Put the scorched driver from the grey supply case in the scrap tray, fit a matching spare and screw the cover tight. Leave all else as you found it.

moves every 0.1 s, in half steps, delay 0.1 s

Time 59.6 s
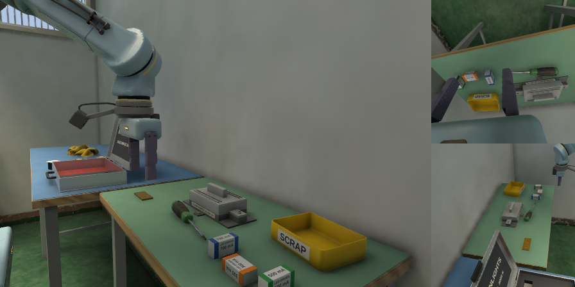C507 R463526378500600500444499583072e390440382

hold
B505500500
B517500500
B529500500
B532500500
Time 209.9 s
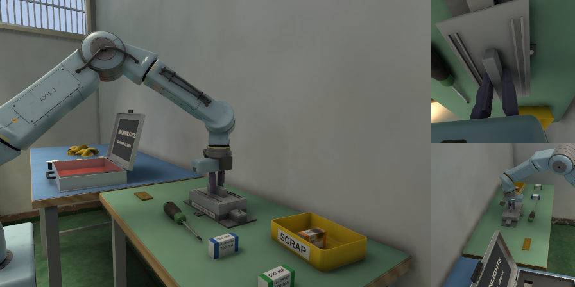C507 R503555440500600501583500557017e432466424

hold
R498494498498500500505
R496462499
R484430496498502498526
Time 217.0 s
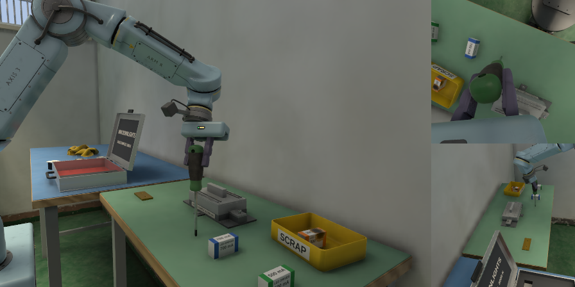C507 R486528402487593465408502539032e420449402

R497506504514502500500
R497474506
R497432506508498503500
R510418503504484501500
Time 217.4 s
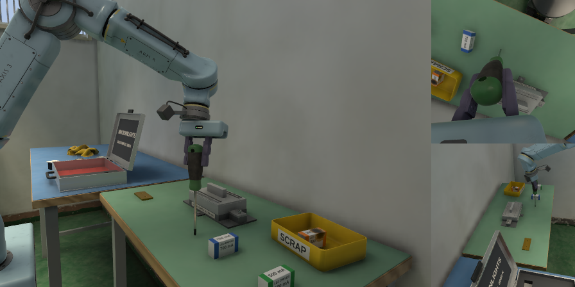C507 R486527402490596475408501539031e417447398

R523434509502464500500
R542462516500438500500
R557484523502414498500
R567498528504402501500
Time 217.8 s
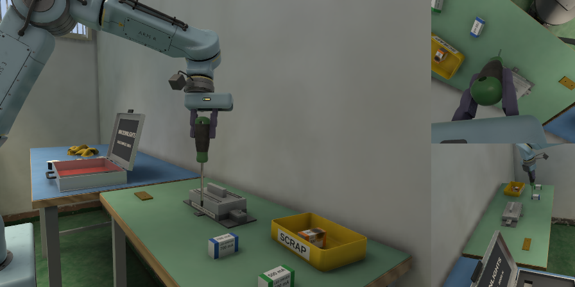C507 R491512404497597475401500513031e415446397

R567502528504398501500
R565502528502398500500
R562502530502400500500
R549514523502412502500
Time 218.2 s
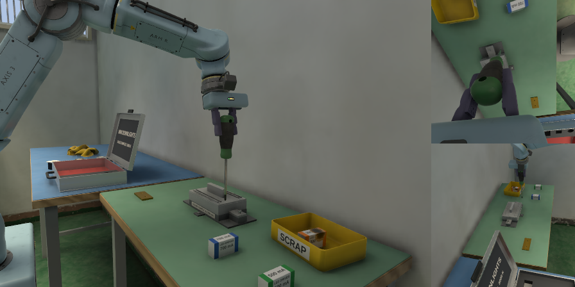C507 R505512410513597482420500441031e422449396

R530528515502428502500
R515522508502454500500
hold
R500500502
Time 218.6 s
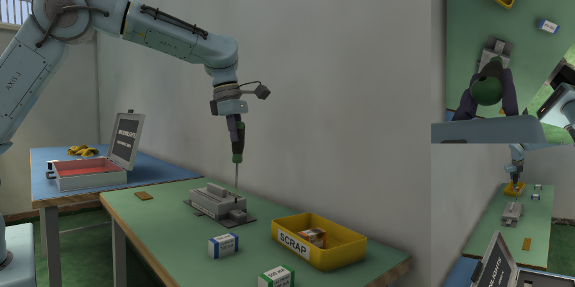C507 R513516414519598492461500408031e427452393

hold
R500502500
R507506495502500500500
R515514492
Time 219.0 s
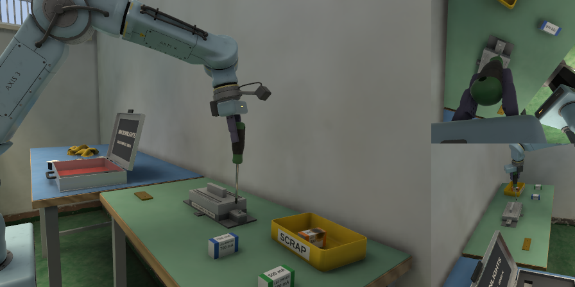C507 R513516414520598492462500408031e427452392

R513516494
R504514499
R500514498
R500516498
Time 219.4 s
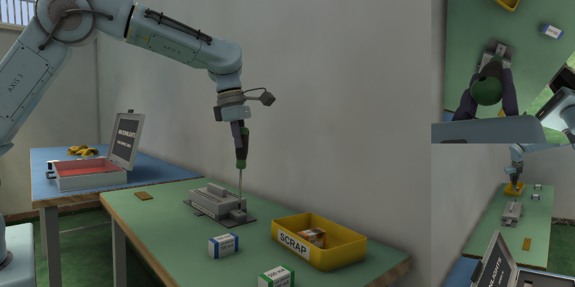C507 R515519413520598493462501408031e429454392

R498512502500518500500
R491506503500542500500
R489506506500570500500
R489506508502594500500
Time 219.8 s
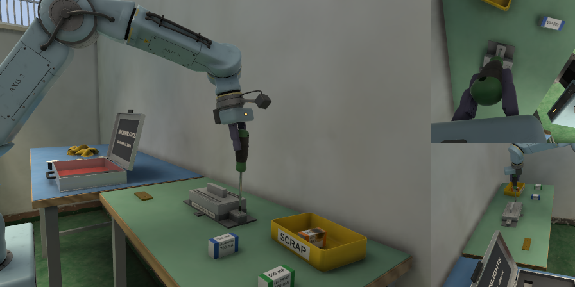C507 R514521413518598489443501418031e429454394

R488506512502608500500
R490506515500616500500
R493506517500618500500
R497506520500620500500
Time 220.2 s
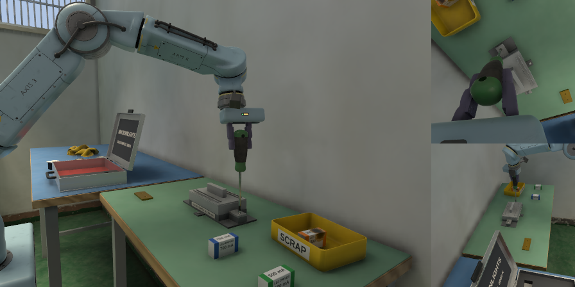C507 R512521416504598479401501486031e432457402

R499506518500620498500
R503506519500618498500
R508506515500618500500
R512506514500620500500
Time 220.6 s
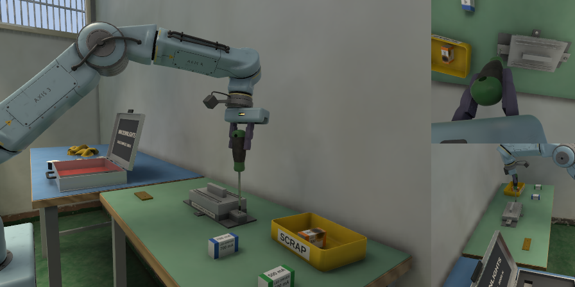C507 R512521419487598484427501568031e439465409

R514506512500620498500
R515506508500616500500
R518506505500612500500
R518506501500610500500
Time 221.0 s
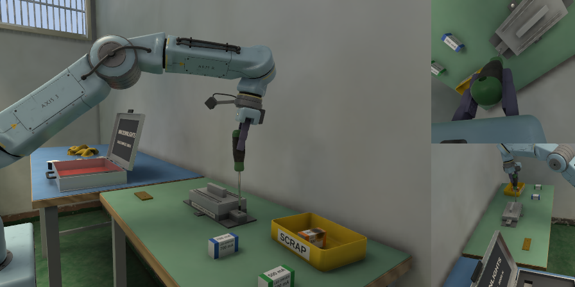C507 R515521421479598501507501600031e445472410

R517506496500608500500
R515506494500608500500
R513506492500610500500e485490520
R512506490500608502500
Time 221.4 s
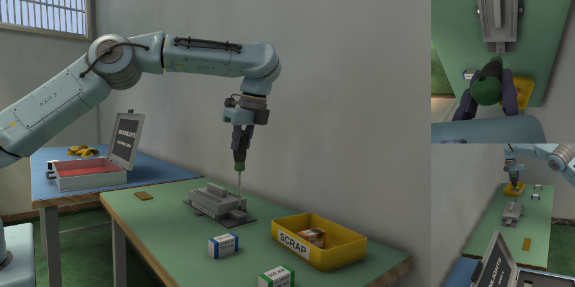C507 R519521420487598516578500563031e445472410

R508506487500606502500
R504506484500608500500
R502506484500608502500
R498506486500610502500
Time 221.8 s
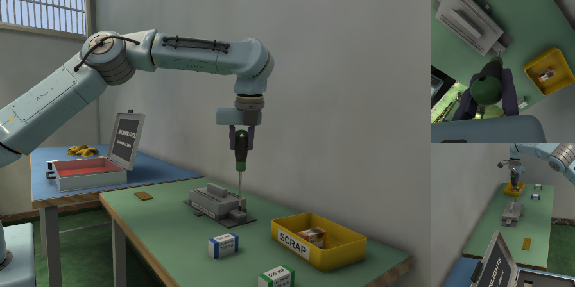C507 R520521417503598522599500487031e439468416

R494506485500612502500e470506562
R492506487500612502500
R490506488499614504500
R485506492500614502500
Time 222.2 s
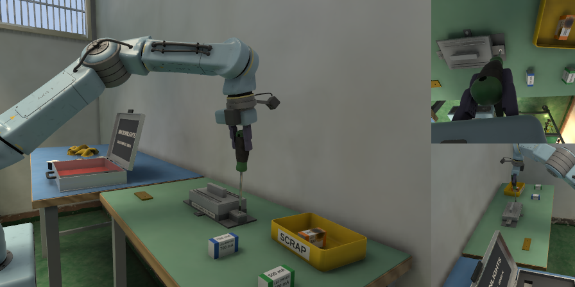C507 R520521414517598513557501418031e433469428

R482506495500614502500
R482506499500614502500
R481506503500614502500
R483504506500596500500
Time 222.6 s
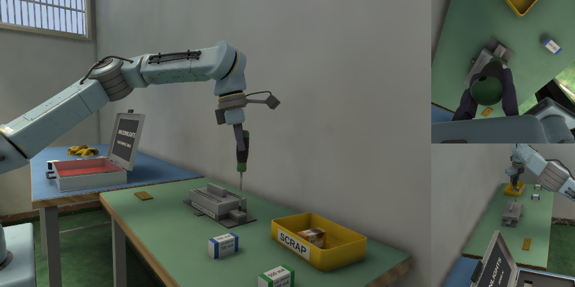C507 R516521412521598496474501403031e430477443

R491504505500552500500
hold
hold
R500494502
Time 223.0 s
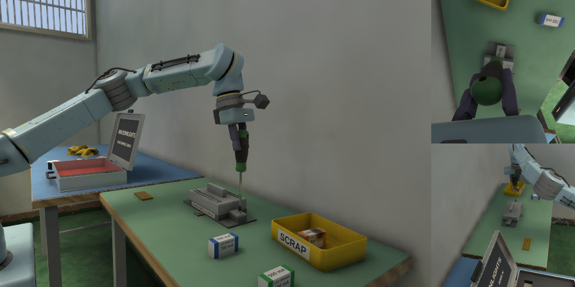C507 R514521413519598489444501417031e430485449

R502484500500492502500
R506482499502450502500
R512486498502408500500e492446456
R514488500500390500500
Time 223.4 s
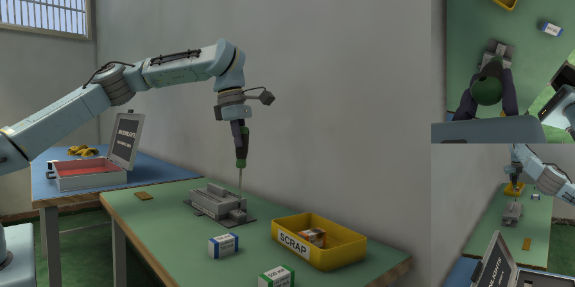C507 R516519413520598494467501406031e430481446

R516492504500386500500
R515492506500388500500
R513494510500388500500
R510496514500388502500
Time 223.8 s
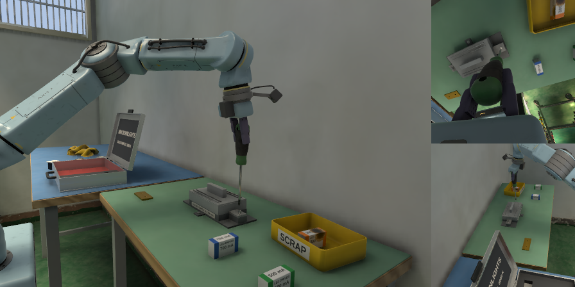C507 R519517414518598511550501413031e430469432

R506498515502392502500
R504500515502392500500
R500500516500394500500
R498500516500396500500
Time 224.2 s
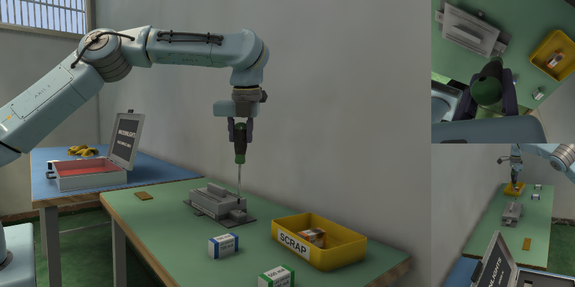C507 R520516417504598521598501479031e436466418

R493502517500396502500
R492502515500398502500
R488500512500398500500
R487500508500398500500
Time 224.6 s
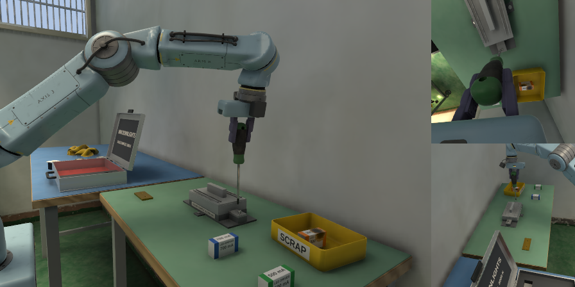C507 R518516421488598517584501555031e443470411

R485500508500398500500
R485502506500398500500
R484500502500396500500
R482498497498392500500e488490510
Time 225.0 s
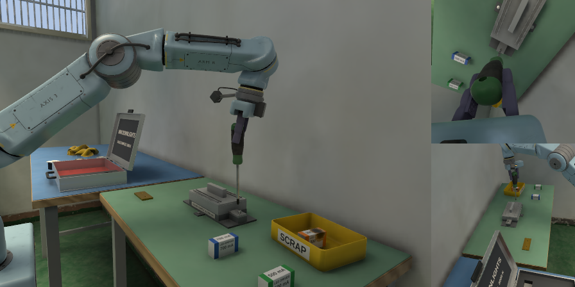C507 R515517422480598504521500598031e445471409

R482498495498386500500e478480509
R483500493500384500500e474472500
R486500488500382502500e469464493
R490498484498384500500
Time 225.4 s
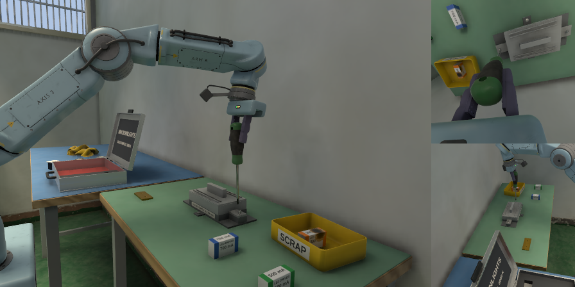C507 R511517420484598487439501579031e441467410

R494498485500384500500
R496498483500382500500
R501500482500384500500
R504498484500384500500
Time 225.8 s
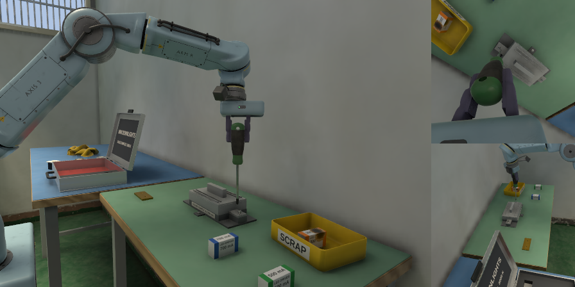C507 R510517417501598479400501501031e433459405

R508500485500384500500
R510500489500390500500
R509498491500400500500
R509498495500422500500
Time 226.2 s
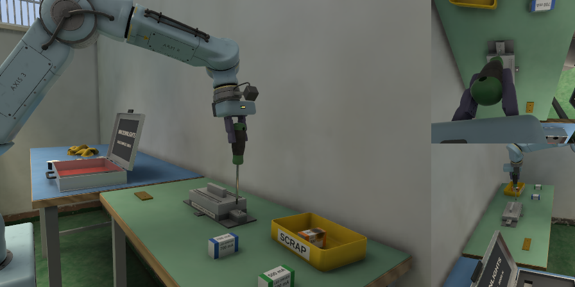C507 R512517414516598487433501425031e428453397

R507500497500446500500
R504500499500474500500
hold
hold
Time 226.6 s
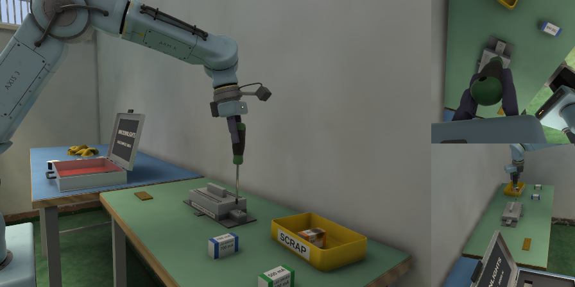C507 R513516414520598493462501407031e427452392

hold
R507508497
R513516494
R511516494
R504512499
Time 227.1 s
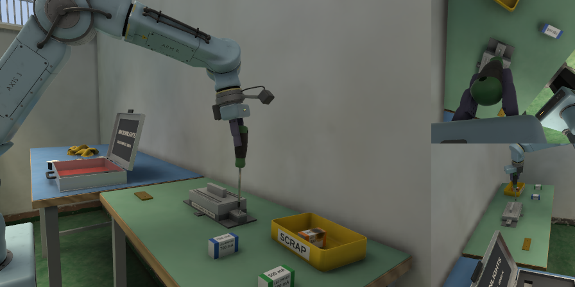C507 R515519413520598493462501408031e428453392

R500514500
R500516500500502500500
R496510501500522500500
R493508503500548500500
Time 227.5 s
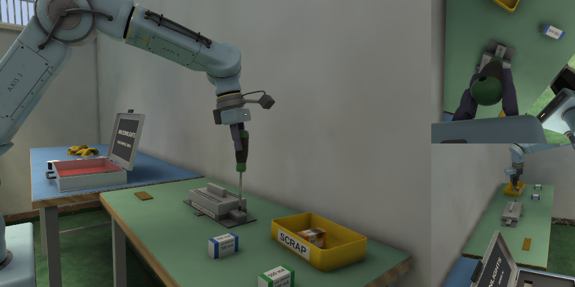C507 R515521413520598492459501409031e429453392

R491506507500576502500
R489506508502598500500
R488506512502608500500
R490506515500616500500
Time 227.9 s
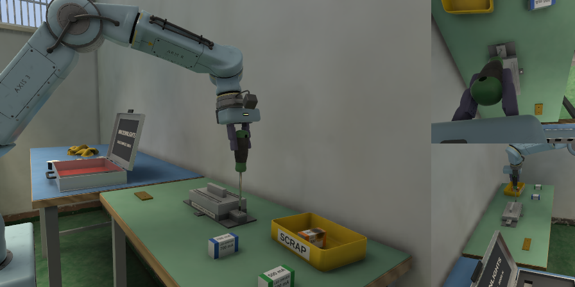C507 R513521414512598483414501449031e430455398

R495506518500620500500
R497506518500618500500
R501506518500618498500
R505506519500620498500
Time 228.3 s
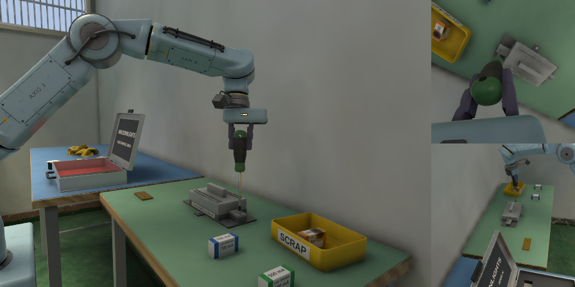C507 R512521418493598480406501534031e436461407

R510506516500620500500
R512506514500618500500
R515506510500616498500
R515508506500614500500
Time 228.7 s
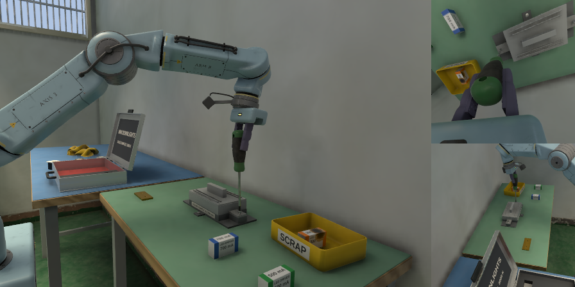C507 R514521421480598493468501595031e443470410

R518508503500614500500
R518508501500610500500
R517508496498610500500
R515508494500610500500
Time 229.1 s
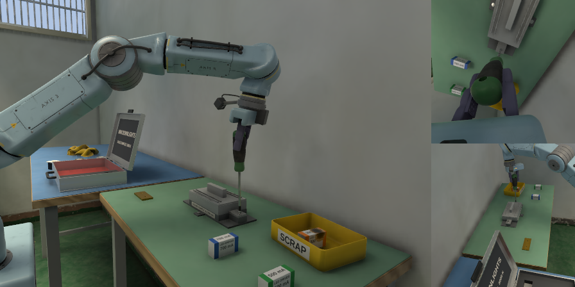C507 R517521421482598510550500587031e446472410

R514508490500608500500
R512508488500608502500e482492526
R510508487500608502500
R504508486498606502500
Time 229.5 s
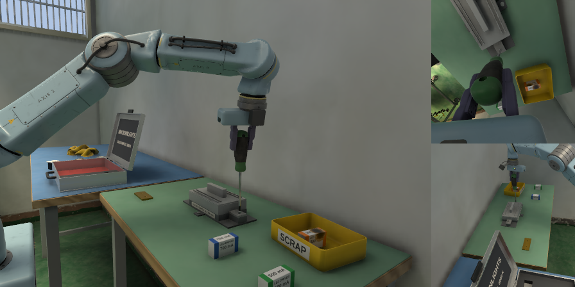C507 R520521419495598521597500523031e442470413

R500506484500608502500
R498506484500608502500
R496506485500608502500
R492506489498610502500e474516567
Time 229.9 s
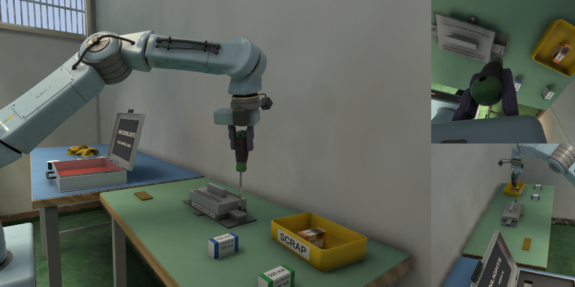C507 R520521415512597519584501445031e436467421

R488506488500612502500e477528575
R485506492500612502500e483538576
R484506496500614502500e489546573
R482506499500614502500e496556568
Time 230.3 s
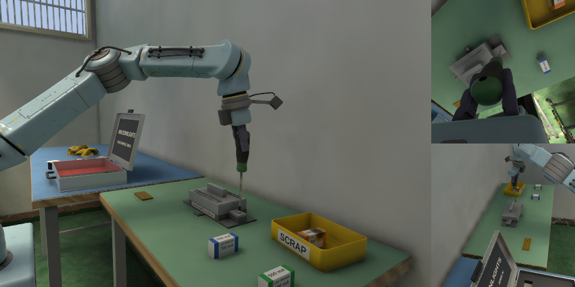C507 R518521412521598505515502401031e430472436

R481506503500614500500
R485500506500592500500
R493490505500548502500
R500482500500492500500
